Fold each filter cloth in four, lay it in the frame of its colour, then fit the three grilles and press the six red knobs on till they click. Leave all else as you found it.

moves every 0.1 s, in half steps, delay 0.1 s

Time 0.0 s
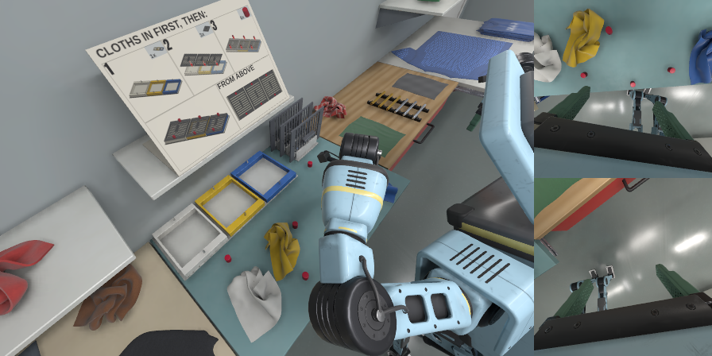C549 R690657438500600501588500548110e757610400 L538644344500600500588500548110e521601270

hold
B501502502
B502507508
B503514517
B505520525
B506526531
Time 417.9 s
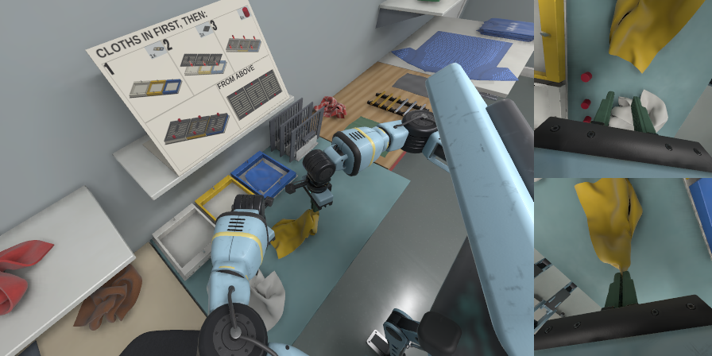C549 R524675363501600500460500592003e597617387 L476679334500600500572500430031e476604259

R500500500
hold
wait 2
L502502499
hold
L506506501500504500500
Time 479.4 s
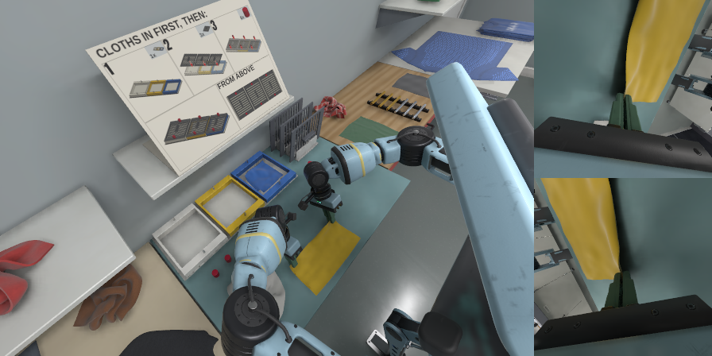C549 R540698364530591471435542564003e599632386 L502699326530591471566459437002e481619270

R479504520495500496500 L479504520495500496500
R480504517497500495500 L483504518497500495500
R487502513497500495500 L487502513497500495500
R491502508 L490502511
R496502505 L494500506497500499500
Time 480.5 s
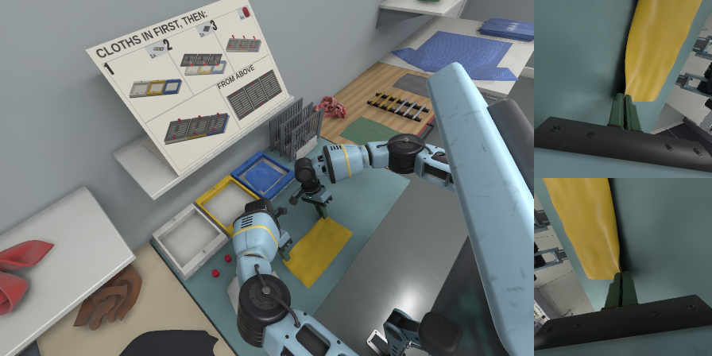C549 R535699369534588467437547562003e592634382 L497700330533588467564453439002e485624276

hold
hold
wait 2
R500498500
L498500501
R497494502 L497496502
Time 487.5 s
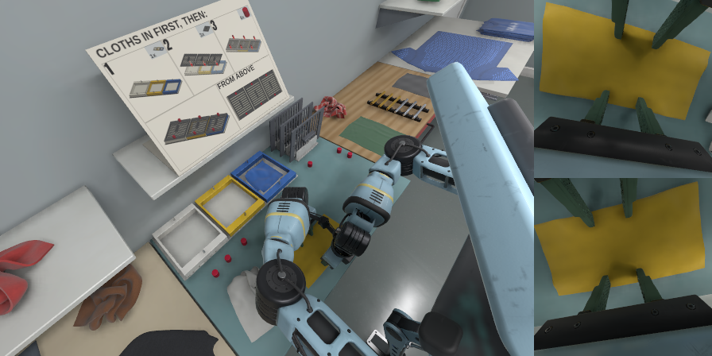C549 R533701330484597516570499572047e589634380 L516703348516598485430500428047e493626284

hold
R501506502 L500506500497500499500
hold
hold
hold
R501504502499500498495 L501506497500500500495
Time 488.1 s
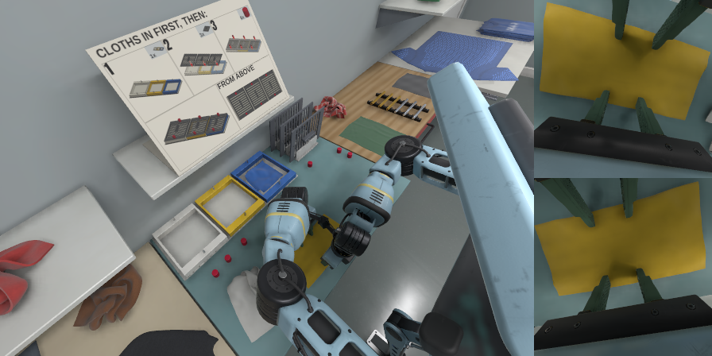C549 R533701330483597516569500572047e590634380 L516703348517597484431500428047e494626284

hold
L500504500
hold
R498506501500500500494 L499504498498500501494
L499506498
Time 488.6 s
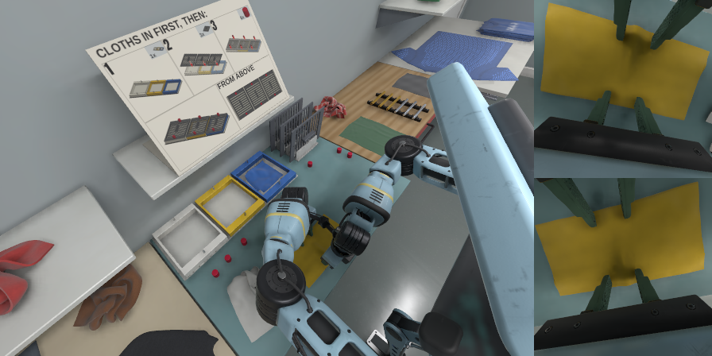C549 R533701330484597516569500572037e590634380 L516703348517597485430501428037e493626284

R501504502
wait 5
R500506500
hold
hold
hold
R501504502
hold
hold
hold
R500506500
hold
hold
hold
hold
R501504502
hold
hold
hold
R500506500
hold
hold
hold
hold
R501504502
hold
hold
R500506500
hold
hold
hold
hold
R501504502
hold
hold
R500506500
hold
hold
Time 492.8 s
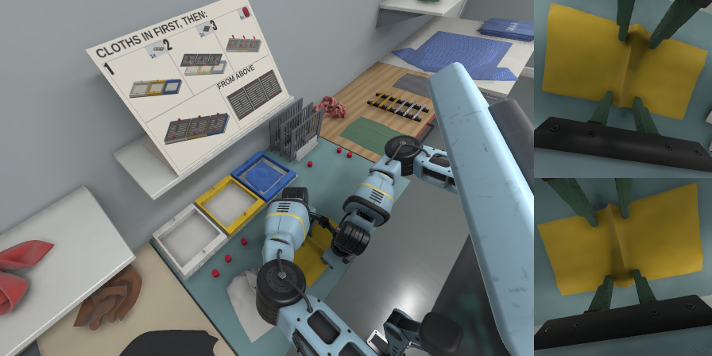C549 R533701330484597516569500572036e590634380 L516703348516597485430500428036e493626284

hold
hold
R500504500
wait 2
R501506502
R501506502502500499494 L499508498500500500493
L499506498
L499506498
R500504500
R500504500500500500494 L500506500498500501494
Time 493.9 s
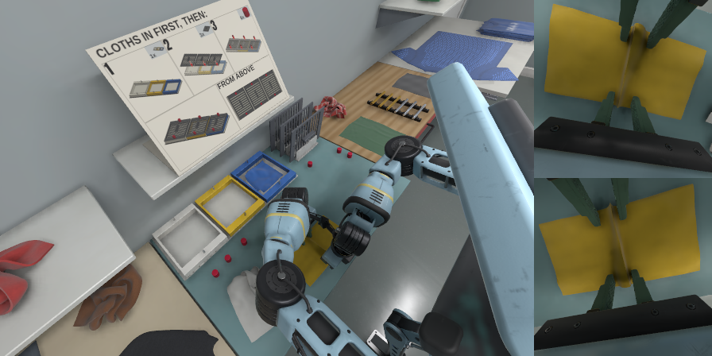C549 R533701330484597516569500572030e590634380 L516703348516597485430501428029e493626284

hold
R501506502 L499506498
hold
R501506502499500498494 L499506498499500498494
hold
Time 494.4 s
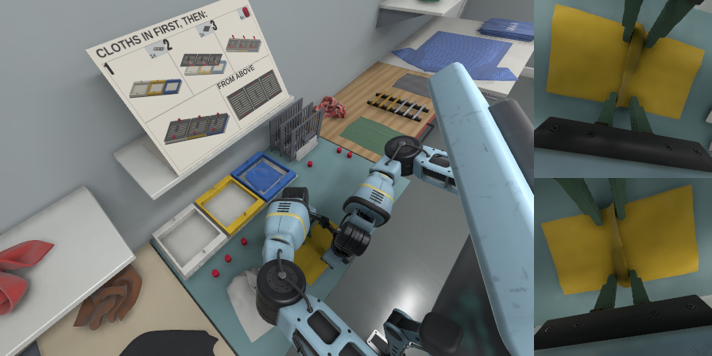C549 R533701330484597516569500572019e590634380 L516703348517597485430501428018e493626284

hold
R501504502
R501504502500500500493 L499506498498500501494
hold
R500506500
hold
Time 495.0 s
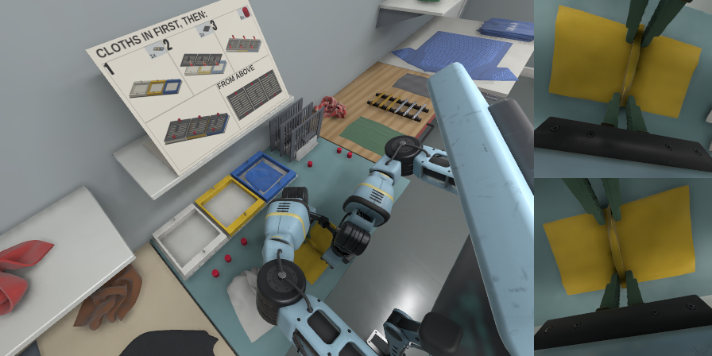C549 R533701330483597516569500572013e590634380 L516703348516597484430500428013e494626284

R500506500502500499496 L500506500500500500495
hold
hold
R501504502
R501504502499500498495 L499506498500500500495
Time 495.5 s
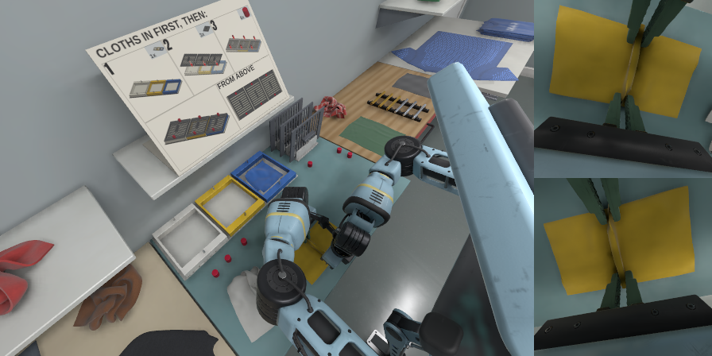C549 R533701330484597517569499572011e590634380 L516703348516597484430500428009e494626284

R500506500 L499506498500500500495
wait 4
R500504500 L500506500
R500500500 L500502500
R500492500 L500494500
R500482500 L500484500
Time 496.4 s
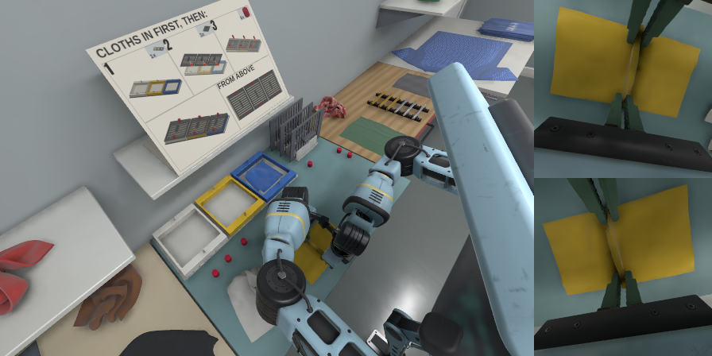C549 R533701330484597516569499572010e590634380 L516702348516597484430500428006e493626284

R501468502 L499470498
R501456502498500501500 L499456498
R500448500 L500450500
R500448500 L500446500500498500490
R498448501e498464504 L500446500e496466498
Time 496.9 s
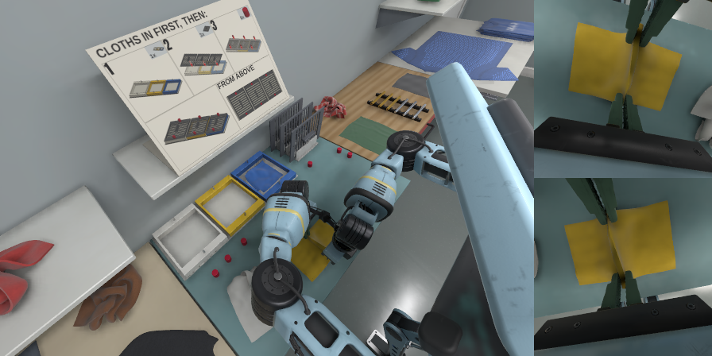C549 R533690330483597515569500572010e590628382 L516692348516597485431500428004e491620282

R500448500 L500446500e499464503
R500446500 L502446499
R500448500 L502448499
R498450501500498500500 L497450499
R499454503500496500500 L499456498497496499500
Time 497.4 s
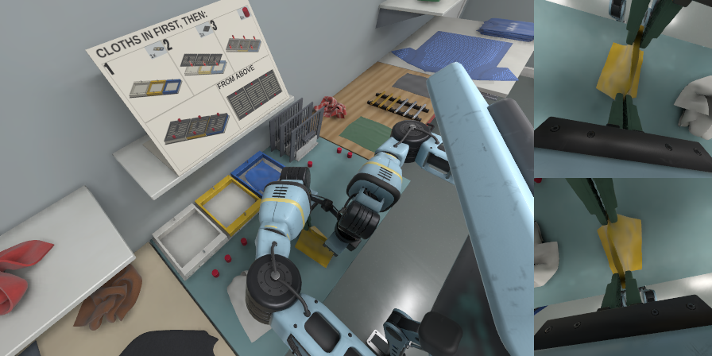C549 R533675331483597515569500572010e590619383 L516677348516598485431500428004e490611281

R502464503500490500500 L499464494497490499500
R503474505500484500500 L497476492500484500500
R504486507500478500500 L495486489500478500500e487484482
R504492510500474500500 L494492487500472500500
R504496510500472500500 L496496486500470500500
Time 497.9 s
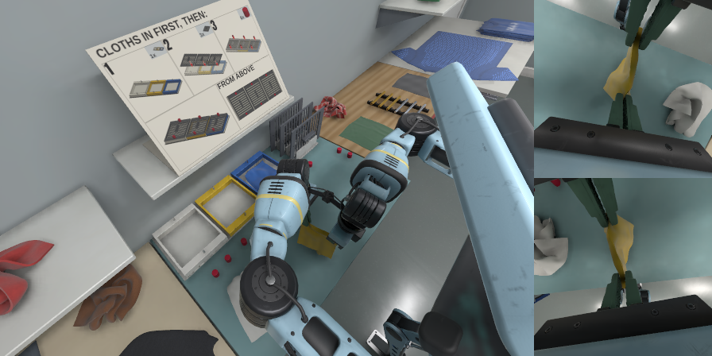C549 R533668332482597514560500580010e592616384 L515669347518597486440500420004e488608279

R504498510500470500500 L496498486500472500500
R504498510500470500500 L494496487500472500500
R506498510499472498500 L494496487500470500500
R506498510500472500500 L496498486500470500500
R504498510498472501500 L496498486500472500500e486488478
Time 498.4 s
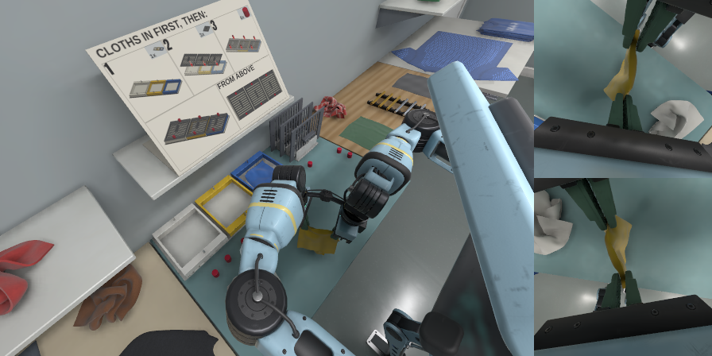C549 R534667335479597508536500593010e598616387 L514668343521597492464500407004e483606272

R502498511500472500500e518494510 L496498486498472501500
R501498509500470500500 L499498487498470501500
R499498510500470500500 L500500486500470500500
R498500508500472500500 L500500486500470500500
R499500510500472500500 L500502486500470500500
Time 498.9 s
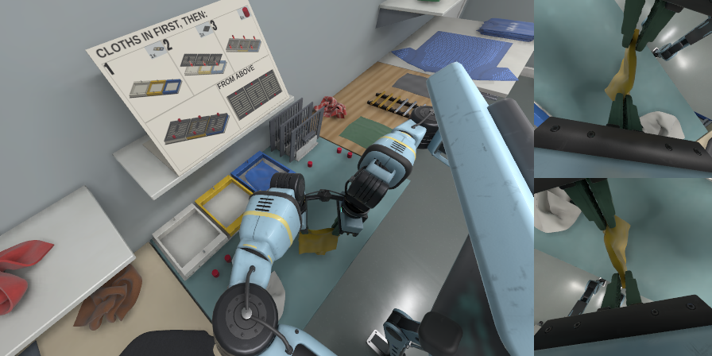C549 R535666337477597502509500600010e603616390 L513668339523597498491500400004e480604266

R499500510500472500500 L500500486500472500500
R498500508500472500500 L500500488500472500500e491488478
R500500507500470500500 L500500488500470500500e493486481
R499500510500470500500 L501500487498470501500e493490481
R496500509500472500500 L503500486498472501500e494490483
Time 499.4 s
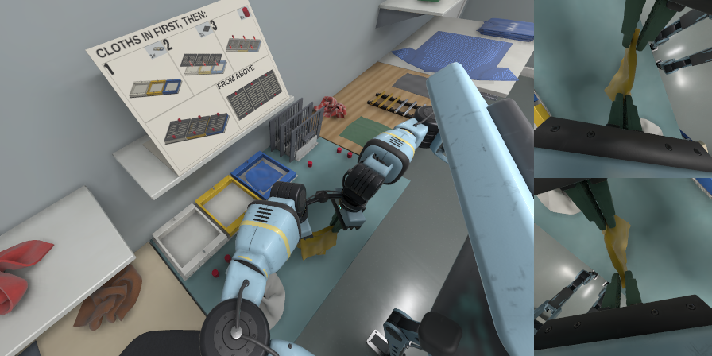C549 R535666339478597496481500598010e606617392 L513668336522597504519500402004e477602260

R495502508498472501500 L503502486500472500500e494492483
R495502508500472500500 L504502488500470500500e495492484
R495500508500472500500 L504500488500470500500e496490486
R495500508499470498500 L504500488500472500500e497490488
R494500509500472500500 L506500487500472500500e497486483
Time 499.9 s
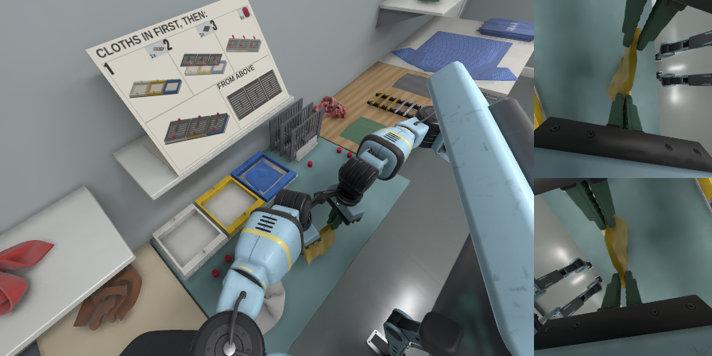C549 R534667342479597490455500589010e608618392 L514668332520597510545500411004e475599256

R493498507500472500500 L505498490500470500500
R494502506500472500500 L505502490500472500500
R497500507500474500500 L504502488500474500500
R497500507500480500500 L504498491500480500500
R498500504500486500500 L501498494500486500500
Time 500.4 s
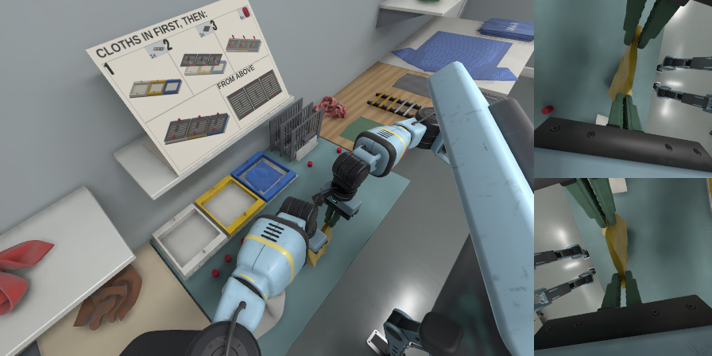C549 R532666344484597485432500573010e607619392 L516668329517597515568500427004e475596252

R498500501500492500500 L501500497498492501500
R498500501 L500500500498496501500
L500500500500498500500
hold
hold
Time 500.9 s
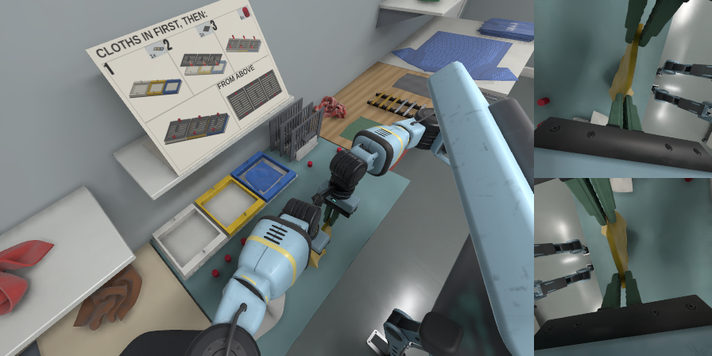C549 R532667344484597484428500569010e607619392 L516668328516597516572499431004e475595251

hold
hold
hold
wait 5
R500500500498500501500
R500500500498500504500 L501496502
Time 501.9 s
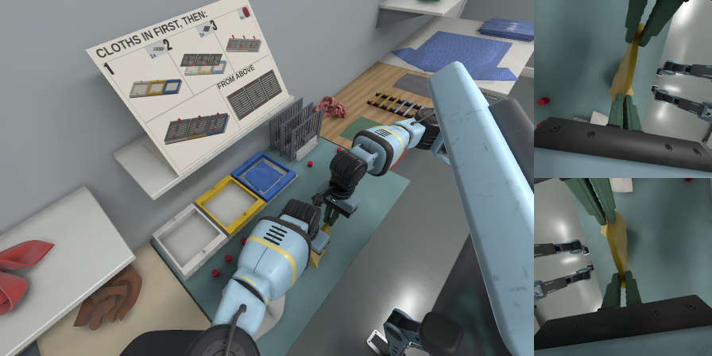C549 R532667344484597484428500569010e607619392 L516668328516597516572499431004e475595251

R500500500496500505500 L501490502
R500498500494500506500 L503486501
R499498498491500508500 L503482501502500499500
R499498498489500509500 L501480502
R499498498489500509500 L501478502502500499500
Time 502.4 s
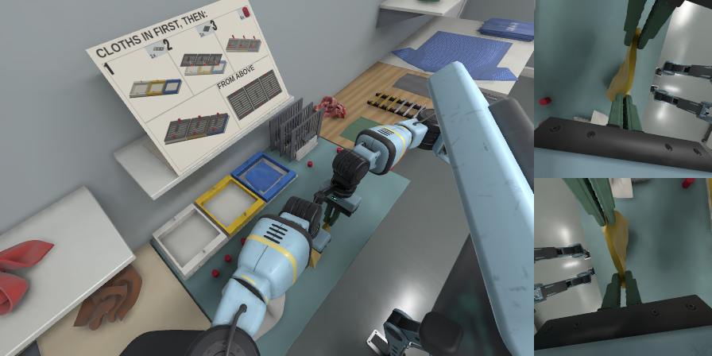C549 R531666344479596479428500569010e610621393 L516665328516597516572500431004e475594251

R499498498490500511500 L502478503
R499498498489500512500 L504478502
R497498499489500512500e523508507 L504478502502500499500e503484498
R496496498489500512500 L504478502
R498496497487502510500 L502480503502500499500
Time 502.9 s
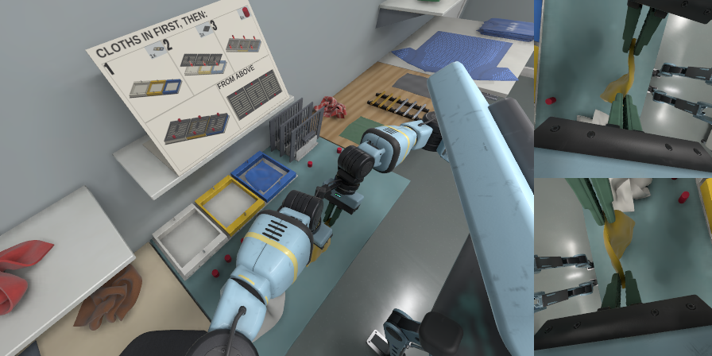C549 R531666344470590469428500569010e616624395 L517659329517597518572500431004e475592250

R498498497487500510500 L503482505
R499500498491500508500 L502486503
R497500499494500506500 L501488502
R499500498 L500494500502500499500
R499500498498500501500 L500498500
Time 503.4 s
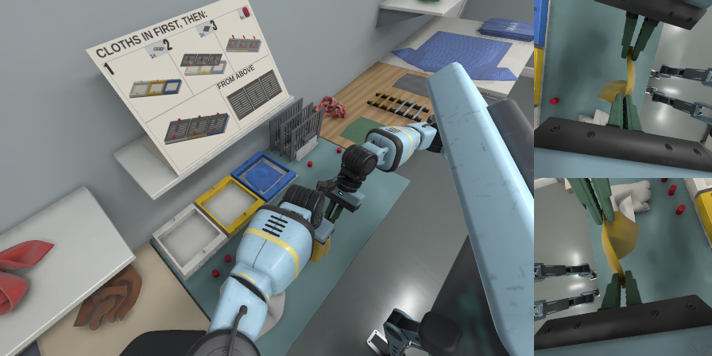C549 R530665343463584461428500569010e621628395 L518654330518597518572500431004e476590250

R500500500
hold
hold
hold
hold
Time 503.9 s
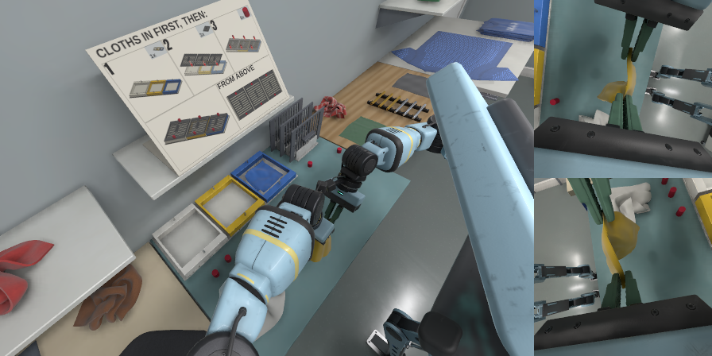C549 R530665343462584461428500569010e622628396 L518654330518597519572500431004e476590250

hold
hold
hold
hold
hold
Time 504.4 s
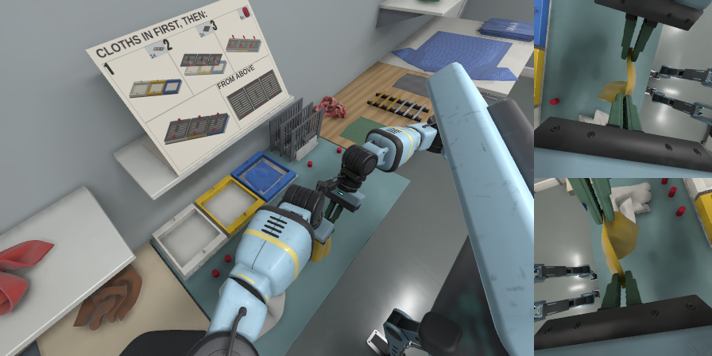C549 R530665343462584461428500569010e622628396 L518654330518597519572500431004e476590250

L500498500
R500500500498500501500
R499498498498500504500 L501494502498500501500
R497496499494500506500 L501488502
R496494498489500509500 L503482501499500503500
